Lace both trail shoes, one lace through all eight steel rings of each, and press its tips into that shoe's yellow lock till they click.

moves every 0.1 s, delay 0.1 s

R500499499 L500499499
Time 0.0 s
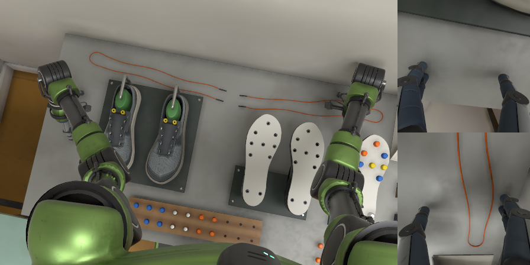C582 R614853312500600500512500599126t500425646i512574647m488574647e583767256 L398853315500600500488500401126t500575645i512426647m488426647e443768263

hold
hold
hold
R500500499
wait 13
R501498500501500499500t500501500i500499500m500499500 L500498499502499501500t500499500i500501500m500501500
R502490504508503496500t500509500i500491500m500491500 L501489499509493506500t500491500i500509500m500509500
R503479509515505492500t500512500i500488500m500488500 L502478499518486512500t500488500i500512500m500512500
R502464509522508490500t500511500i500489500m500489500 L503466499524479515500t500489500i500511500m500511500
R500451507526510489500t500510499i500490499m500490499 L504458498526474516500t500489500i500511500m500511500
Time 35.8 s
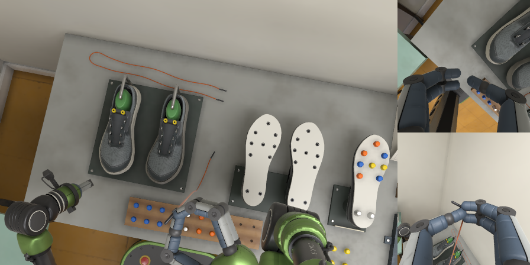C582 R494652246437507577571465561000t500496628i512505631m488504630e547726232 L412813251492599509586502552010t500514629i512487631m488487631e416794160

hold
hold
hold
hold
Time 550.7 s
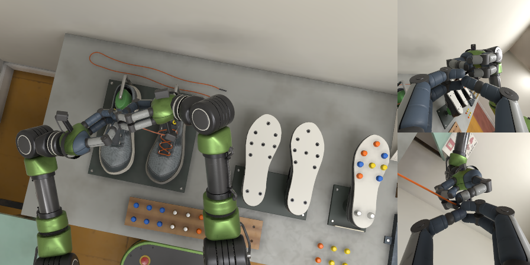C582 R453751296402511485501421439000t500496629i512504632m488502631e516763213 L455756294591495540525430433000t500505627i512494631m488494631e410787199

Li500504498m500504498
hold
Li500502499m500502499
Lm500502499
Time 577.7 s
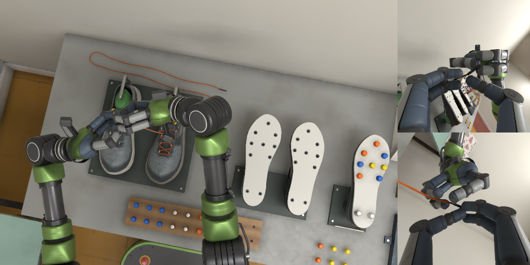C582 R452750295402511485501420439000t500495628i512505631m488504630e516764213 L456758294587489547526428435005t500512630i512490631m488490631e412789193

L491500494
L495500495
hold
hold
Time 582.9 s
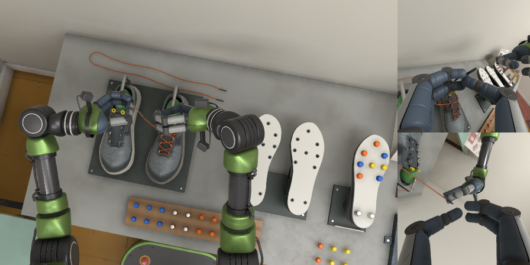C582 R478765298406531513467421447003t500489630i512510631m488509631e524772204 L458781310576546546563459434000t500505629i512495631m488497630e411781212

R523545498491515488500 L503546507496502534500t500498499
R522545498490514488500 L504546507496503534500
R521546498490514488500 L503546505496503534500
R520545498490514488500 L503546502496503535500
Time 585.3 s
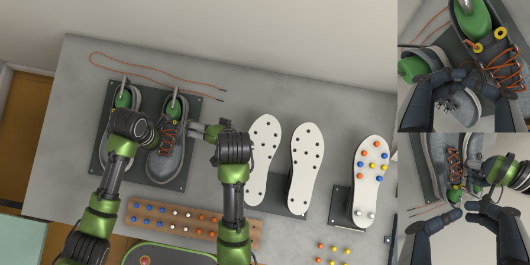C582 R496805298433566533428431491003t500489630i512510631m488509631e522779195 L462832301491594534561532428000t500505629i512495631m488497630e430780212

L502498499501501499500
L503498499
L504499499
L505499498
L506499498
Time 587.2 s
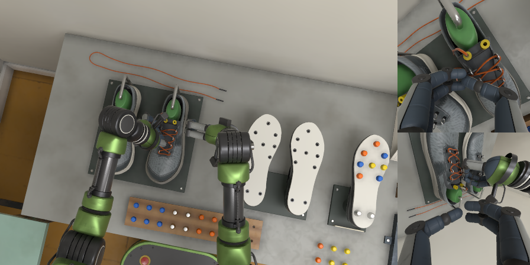C582 R496805298433566533428431491003t500489630i512510631m488509631e522779195 L467833300517594530564512424000t500505629i512495631m488497630e426780213

L503499498
L501499498499500494500
Lt500500499i500501498m500500499
Lt500503500i500498499m500496500
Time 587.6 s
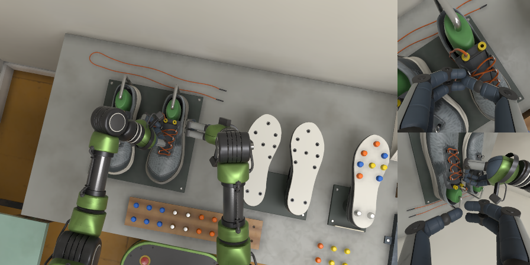C582 R496805298433566533428431491003t500489630i512510631m488509631e522779195 L468833300526592528565504424000t500505629i512495631m488497630e425780213

L501499499t500506501i500496499m500494500
Li500495500
Lt500506502
Lt500506502i500498500
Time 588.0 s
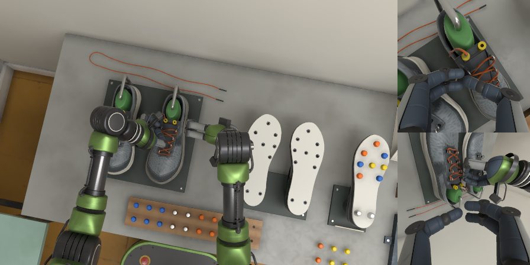C582 R496805298433566533428431491003t500489630i512510631m488509631e522779195 L468833300527592528565504424000t500508628i512491631m488492630e425780213

hold
L502498499t500505502
L499491496501501501500t500505503
L497483494504502501500
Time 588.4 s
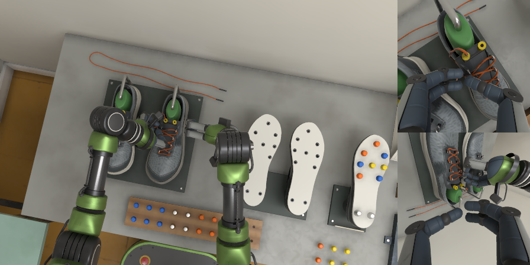C582 R496805298433566533428431491003t500489630i512510631m488509631e522779195 L468832300527592528565504424004t500512629i512490630m488491630e425780213

L497481492517509502500
L498486492530516504500t500499500
L500493493539524507500t500497499
L501496495541528510500
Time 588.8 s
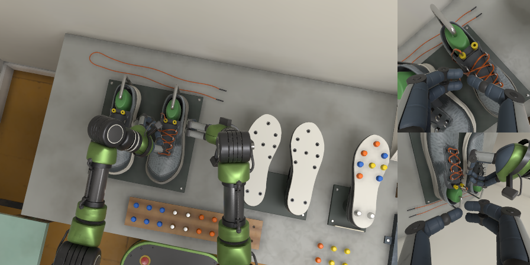C582 R496805298433566533428431491003t500489630i512510631m488509631e522779195 L468827298529583548551529419005t500513631i512490630m488491630e423786202

L502498497540531513500
L502500497538533516500
L503500498535534519500t500499499
L502500498533535521500
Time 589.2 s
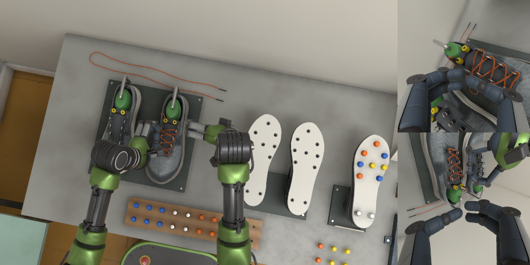C582 R496805298433566533428431491003t500489630i512510631m488509631e522779195 L468826298539562569512570430003t500511630i512490630m488491630e422790189

L502499499531536523500
L502499498529536525500
L502498499527536527500
L502498499525536529500
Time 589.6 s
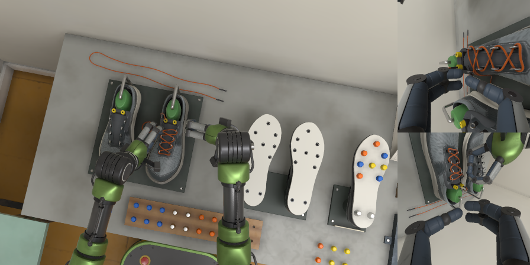C582 R496805298433566533428431491003t500489630i512510631m488509631e522779195 L469826298552551569465586463003t500511629i512490630m488491630e421792184

L503498500523536531500
L503498500522536532500
L503498500520535533500
L503497500519535534500
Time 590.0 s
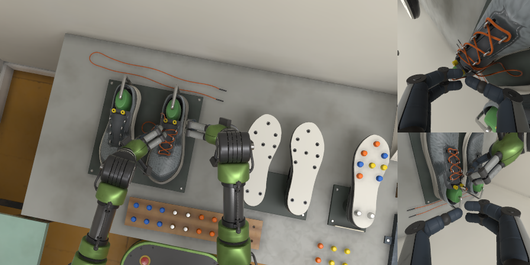C582 R496805298433566533428431491003t500489630i512510631m488509631e522779195 L470826298560556558428569508003t500511629i512490630m488491630e421792183

L503497500518534535500
L503497500517534536500
L503497500516533538500
L504498499515531538500
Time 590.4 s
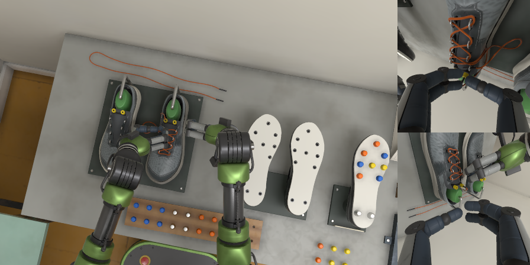C582 R496805298433566533428431491003t500489630i512510631m488509631e522779195 L471825299554570546419529551003t500511629i512490630m488491630e423791184

L505501501512527534500
L506504501509521527500
L505503502506513517500
hold
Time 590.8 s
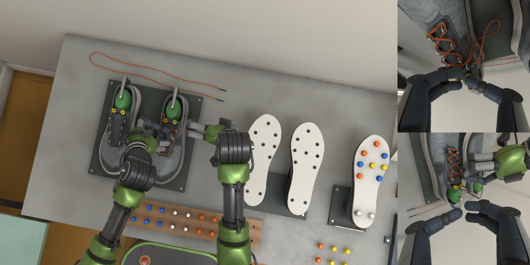C582 R496805298433566533428431491003t500489630i512510631m488509631e522779195 L473826299539582542432495573003t500511629i512490630m488491630e425791185

hold
hold
L501504500494499500500
L503508502488498500500
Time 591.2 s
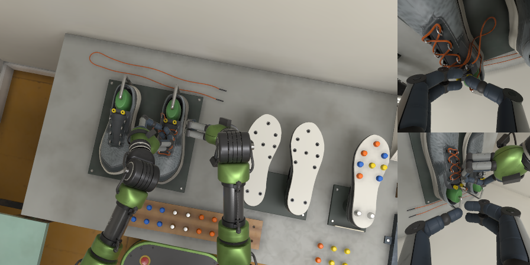C582 R496805298433566533428431491003t500489630i512510631m488509631e522779195 L473827299538583541433494574003t500511629i512490630m488491630e425791186

L504510504488498500500
L504510503492499500500
L502507501
hold
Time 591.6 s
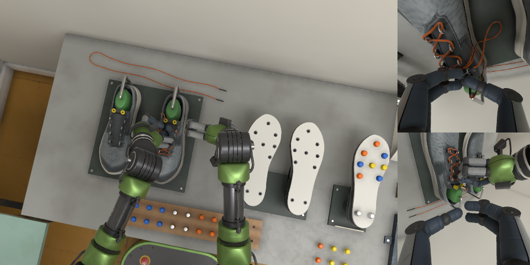C582 R496805299433566533428431491003t500489630i512510631m488509631e522779195 L474830301537587532432502573002t500510629i512490630m488491630e428789192

Lt500501501
Lt500497501i500504500m500504500
Lt500496501i500505500m500505500
hold
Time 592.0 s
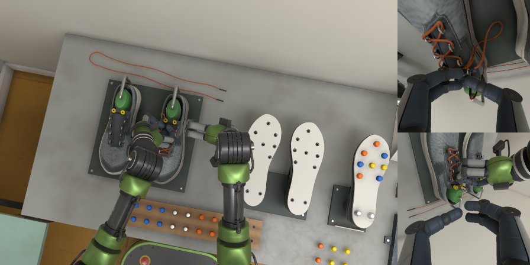C582 R496805298433566533428431491003t500489630i512510631m488509631e522779195 L474830301537587532432502573000t500508629i512493631m488493631e428789192

Lt500496500i500505500m500505500
Lt500496500i500505500m500505500
Lt500499499i500502499m500501499
Lt500496497i500504497m500503498
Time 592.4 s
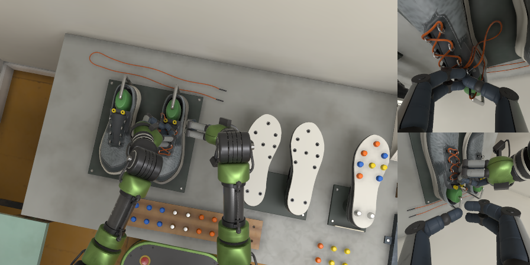C582 R496805298433566533428431491003t500489630i512510631m488509631e522779195 L474830301537587532432502573000t500507630i512495632m488497631e428789192

Lt500494497i500505497
hold
hold
L501502498t500495497
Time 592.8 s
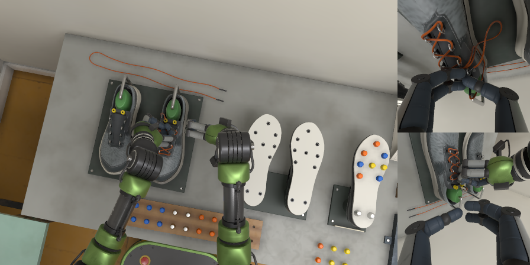C582 R496805298433566533428431491003t500489630i512510631m488509631e522779195 L474830301537587532432502573000t500506630i512494632m488497630e428789192

L502501497
L503501497
hold
L502498498t500498499i500503498m500502499
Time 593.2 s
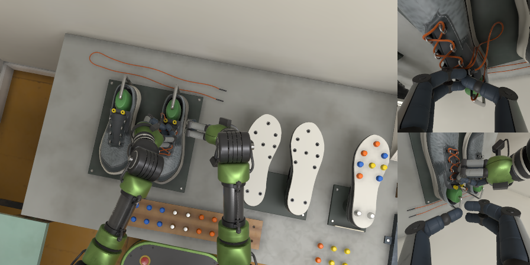C582 R496805298433566533428431491003t500489630i512510631m488509631e522779195 L475830300537587532432502573000t500505629i512496631m488497630e428789192

Li500502498m500501499
hold
L500499499
hold
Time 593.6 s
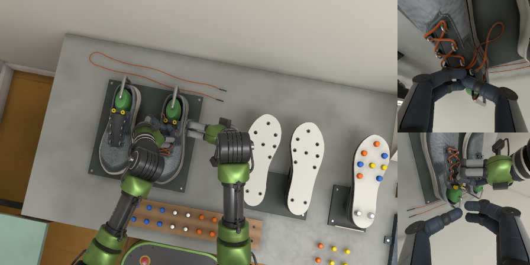C582 R496805298433566533428431491003t500489630i512510631m488509631e522779195 L476830300537587532432502573000t500505629i512496631m488497630e428789192

hold
hold
R508494497498508512500t500499500i500501500m500501500 L504498497502508500500
R516489495495515525500 L509497495503515499500
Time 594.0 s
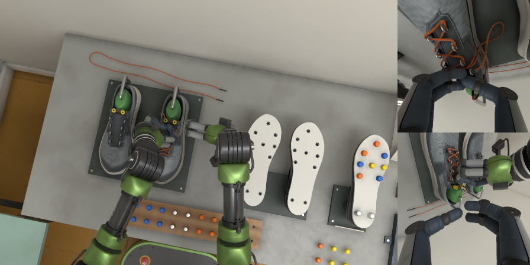C582 R496805298432565534430429493003t500489630i512510631m488509631e523779194 L476830300538587532433502574000t500505629i512496631m488497630e428789192

R523485493493521534500 L515493493501515493500
R524483492492522537500 L518488492498510485500
R523484492492522538500 L516483492494505477500
R522484492492522538500 L513479493492504472500
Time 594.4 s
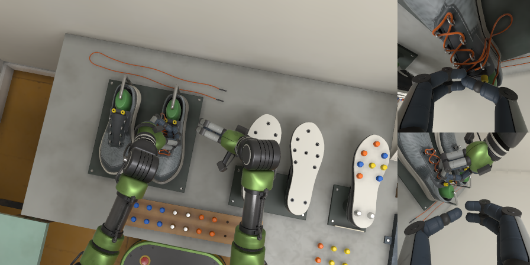C582 R504799297421537549465407515005t500488630i512511631m488510631e530782189 L482827298554581525445511583000t500505629i512496631m488497630e426789191

R520484491491522538500 L510473493491504469500
R518484490490521538500 L509467493490504468500
R515484489488519539500 L507460492489505469500
R512485487487517539500 L505456492487508470500
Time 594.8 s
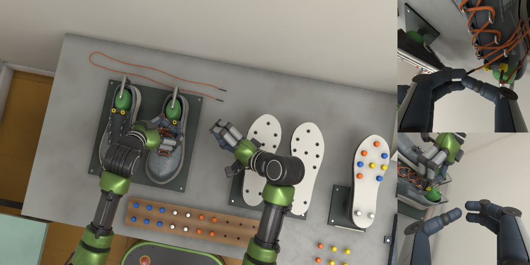C582 R511793294425510566514406530005t500488630i512511631m488510631e533786180 L486816295580558514458538582000t500505629i512495631m488497630e423790191

R509486486485514540500 L503449493487511472500
R506486484484512540500 L501445494486515474500
R503487483482509540500 L504440493486520479500
R500487481481507540500 L507437491487523485500i500503498m500502499
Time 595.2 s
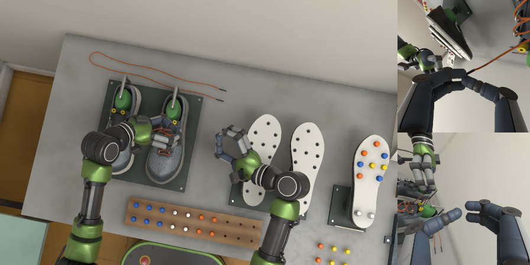C582 R514788290437492577559431541005t500488630i512511631m488510631e532789172 L488798293595531493486560579000t500505629i512495631m488497630e421787199

R496488479480504540500 L514436489490525490500t500497499m500503499
R493488478480502540500 L518438488492524495500
R491489476480499539500 L520444487494520497500
R489490475480497539500 L518451488495515499500t500498499m500502499
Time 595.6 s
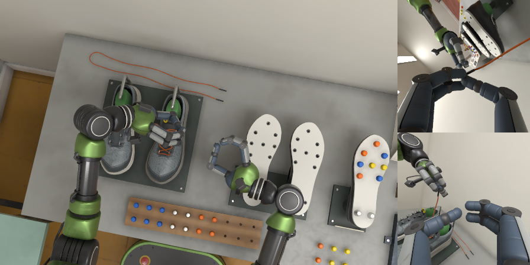C582 R512784283446485583583477550005t500488630i512511631m488510631e530791163 L493777289591520465513568572000t500504629i512495631m488497630e424779215

R488491475480495539500 L515460489497509499500t500499499
R487491475480495540500 L511469492499505500500
R486490475480495540500 L506483495i500502498
R486490476480495540500 L501496499500501500500
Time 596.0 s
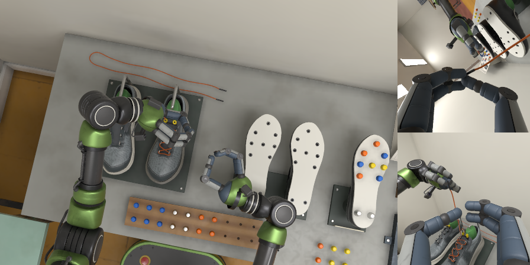C582 R508781275450482585579529553005t500488630i512511631m488510631e526793154 L497765286588519457519570569000t500505629i512496631m488497630e427775220

R484489480481495540500
R481489487481495538500
R477488505486496529500
R476488522491498519500 L500500499
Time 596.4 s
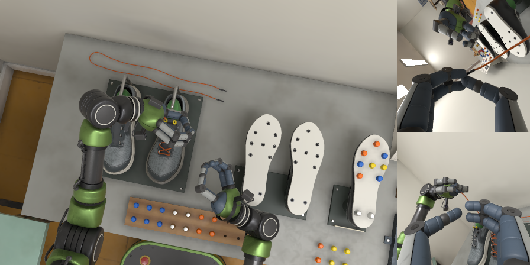C582 R502777270453481586554571545005t500488630i512511631m488510631e523794145 L497766286588519456519570568000t500505629i512495631m488497630e427775220

R478489531496499509500
R483491529
R489494519
hold
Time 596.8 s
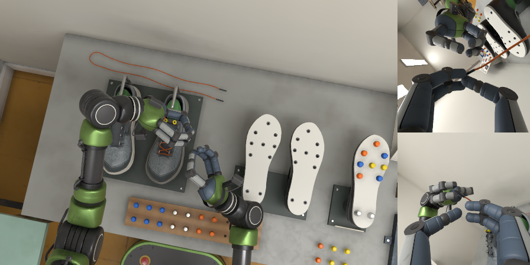C582 R496774280454480587548577543005t500488630i512511631m488510631e524793153 L497766287588519456519570568000t500505629i512495631m488497630e427775220

hold
R500499498500500500500
hold
hold
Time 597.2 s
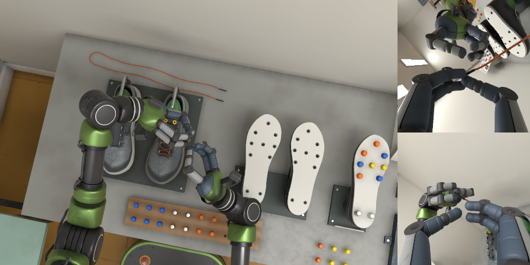C582 R496774281454480587548577543005t500488630i512511631m488510631e524793154 L497766286588519456519570568000t500505629i512495631m488497630e427775220

hold
hold
hold
R500499501503495497500
R500498505505489495500
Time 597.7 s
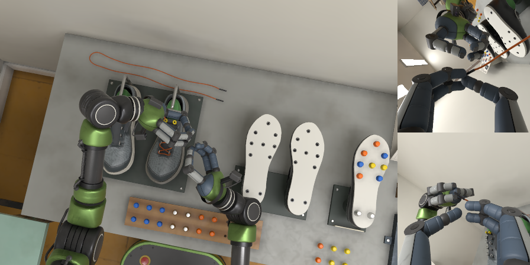C582 R496774281454480586548577543005t500488630i512511631m488510631e524793154 L497766286588519456519570568000t500505629i512495631m488497630e427775220

R501498508507485492500
R502497509508483492500
R501498509508483491500
R500497509507484492500
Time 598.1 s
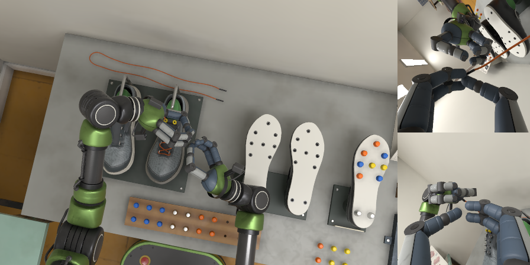C582 R495773283438478575545568557005t500488630i512511631m488510631e527791168 L497766286588519456519570568000t500505629i512495631m488497630e427775220

R496496509505488494500
R493495508503493496500
R493496505
hold
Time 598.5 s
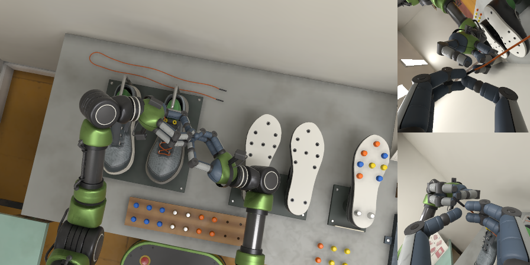C582 R494772286427478565541562567005t500488630i512511631m488510631e528788177 L497766286588519456519570568000t500505629i512495631m488497630e427775220

hold
Rt500505500i500496500m500495500
Ri500495500
Rt500505500i500495500m500494500
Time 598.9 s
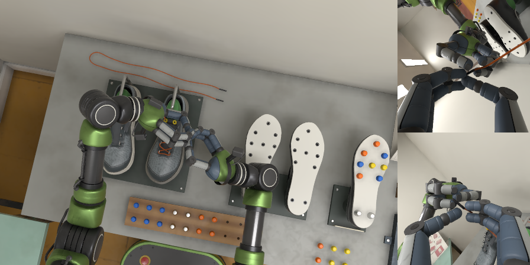C582 R493772287427478565541562567001t500490630i512509631m488508631e528788177 L497766286588519456519570568000t500505629i512495631m488497630e427775220

R500500499t500505500i500495500m500494500
Rt500505500i500495500m500494500
Rt500502499i500498499m500498499
Rt500505496i500496497m500496497
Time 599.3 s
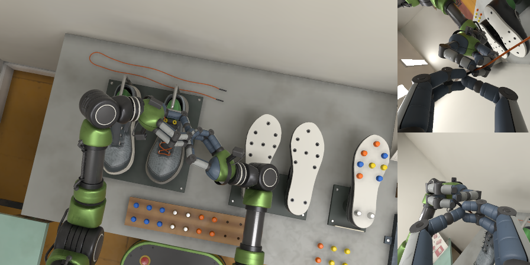C582 R493772287427478565541562567000t500494631i512505632m488503632e528788177 L497766286588519456519570568000t500505628i512495631m488497630e427775220

Rt500506496i500495497m500496497
hold
hold
Rt500504498
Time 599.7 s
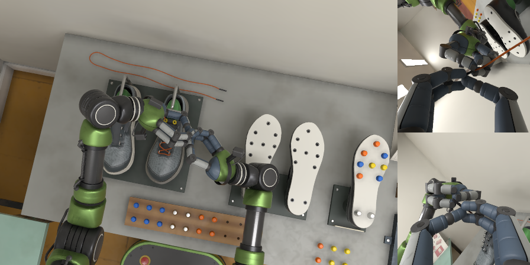C582 R493772287427478565541562567000t500496629i512505632m488503631e528788177 L497766286588519456519570568000t500505628i512495631m488497630e427775220

hold
R499499499
hold
hold
Rt500503498i500497497m500497498
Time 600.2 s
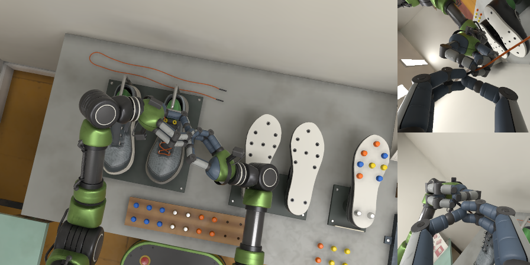C582 R493772287427478565541562567000t500496629i512505632m488503631e528788177 L497766286588519456519570568000t500505628i512495631m488497630e427775220

R499499498t500498499i500500498m500501499
Rt500494500i500504499m500506499
Rt500492501i500505500m500507500
Rt500494501i500506500m500506500
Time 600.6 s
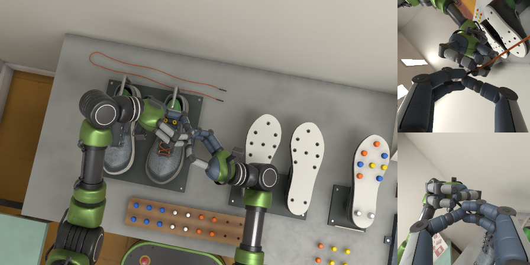C582 R493772287427478565541562567000t500493629i512506631m488506630e528788177 L497766286588519456519570568000t500505628i512495631m488497630e427775220

Ri500504500
Ri500501500
hold
hold
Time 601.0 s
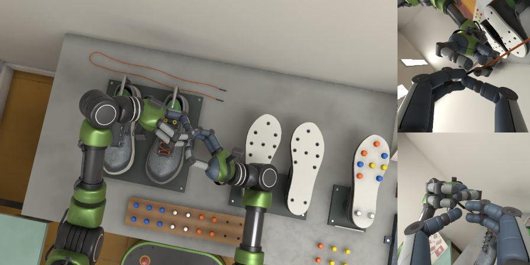C582 R493772287427478565541562567005t500489630i512511631m488510630e528788177 L497766286588519456519570568000t500505628i512495631m488497630e427775220

hold
hold
R499498500
Rt500505500i500495500m500495500
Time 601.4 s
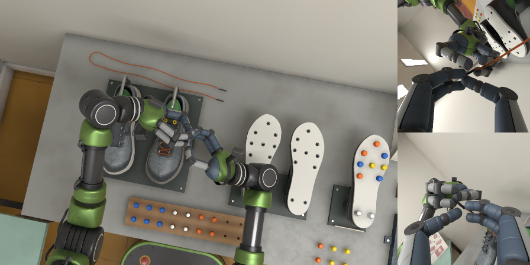C582 R493772287427478565541562567005t500489630i512510631m488510630e528788177 L497766286588519456519570568000t500505628i512495631m488497630e427775220

hold
R500499499t500505500i500495500m500495500
Rt500505500i500494500m500495500
Rt500501500i500500499m500495500
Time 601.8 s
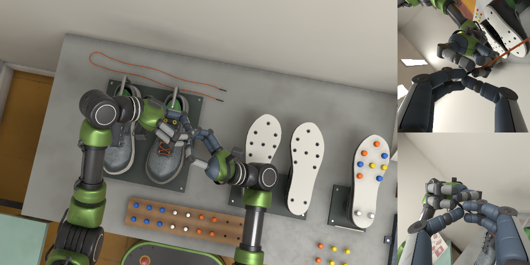C582 R493772287427478565541562567000t500493630i512506631m488506631e528788177 L497766286588519456519570568000t500505628i512495631m488497630e427775220

Rt500500499i500500499m500495500
Rt500503498i500496498m500498499
Rt500506497i500494498m500498498
Ri500495498m500499498
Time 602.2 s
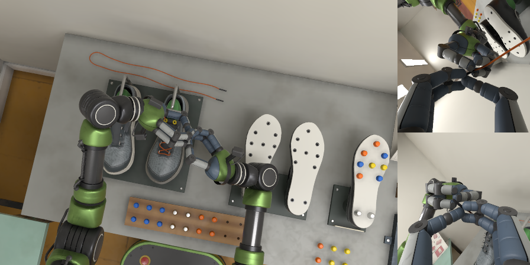C582 R493772287427478565541562567000t500493630i512506631m488502631e528788177 L497766286588519456519570568000t500505628i512495631m488497630e427775220

hold
hold
hold
hold
